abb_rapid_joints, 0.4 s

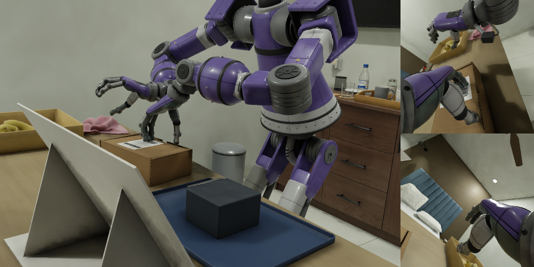R joints 61 61 -82 125 131 79 -82, 507 -237 170, 80 -23 -55, 57 3 82, 60, tips 15 9 124, 21 84 126, 4 84 125, -13 84 122. L joints 82 30 -80 112 52 -61 18, 416 -43 91, -1 5 -100, -46 89 5, 72, tips 15 -3 124, 21 -90 125, 4 -90 125, -12 -91 121. Torso joints 459. Base. Camera 1024 987 417, -57 -79 -25, -82 57 4
T_ROB_R: MoveAbsJ [60.9,61.5,-81.9,125.1,131.2,79.0,-82.0], vmax, fine, tool0;
T_ROB_R: g_MoveTo 59.5;
T_ROB_R: Set_thumb [15.0,9.4,124.3];
T_ROB_R: Set_index [21.2,83.9,125.5];
T_ROB_R: Set_middle [3.7,84.0,125.3];
T_ROB_R: Set_ring [-12.5,84.5,121.7];
T_ROB_L: MoveAbsJ [81.7,30.2,-80.0,112.1,52.4,-61.4,18.0], vmax, fine, tool0;
T_ROB_L: g_MoveTo 71.9;
T_ROB_L: Set_thumb [15.0,-3.3,124.1];
T_ROB_L: Set_index [21.0,-90.1,125.0];
T_ROB_L: Set_middle [3.9,-90.4,124.6];
T_ROB_L: Set_ring [-12.2,-91.0,121.3];
Set_torso [459.4];
Set_base [0.0,0.0,0.0];

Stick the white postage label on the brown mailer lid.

T_ROB_R: MoveAbsJ [62.1,65.1,-80.2,122.6,132.9,73.8,-78.7], vmax, fine, tool0;
T_ROB_R: g_MoveTo 59.2;
T_ROB_R: Set_thumb [15.1,9.7,124.3];
T_ROB_R: Set_index [21.2,84.1,125.5];
T_ROB_R: Set_middle [3.7,84.2,125.3];
T_ROB_R: Set_ring [-13.0,84.6,121.7];
T_ROB_L: MoveAbsJ [83.8,30.8,-78.3,114.1,55.3,-64.0,18.4], vmax, fine, tool0;
T_ROB_L: Set_thumb [14.9,-3.5,124.1];
T_ROB_L: Set_index [21.0,-89.9,125.0];
T_ROB_L: Set_middle [4.4,-91.2,125.3];
T_ROB_L: Set_ring [-12.2,-90.9,121.3];
